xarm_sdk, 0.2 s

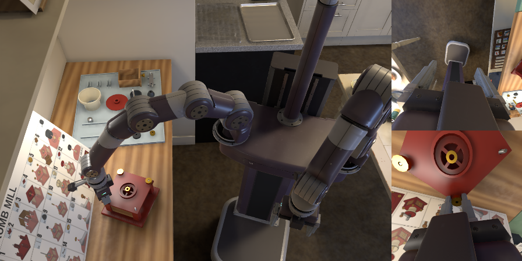R 330 -596 112, 0 0 -100, 68 74 0, 25. L 346 56 336, 0 0 -100, 0 -100 0, 94. Base. Camera 819 -92 1292, -60 -18 -78, -29 96 0
right.set_servo_cartesian([329.9, -595.8, 112.4, 179.7, 0.0, 137.5])
right.set_gripper_position(227)
left.set_servo_cartesian([345.9, 56.2, 336.1, 180.0, 0.1, 0.0])
left.set_gripper_position(850)
base.move(0.0, 0.0, 0.0)

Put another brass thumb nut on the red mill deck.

right.set_servo_cartesian([329.1, -596.1, 110.1, 179.9, 0.0, 137.3])
right.set_gripper_position(187)
left.set_servo_cartesian([346.0, 55.7, 336.1, 180.0, 0.1, 0.0])
base.move(0.1, 0.0, 0.0)
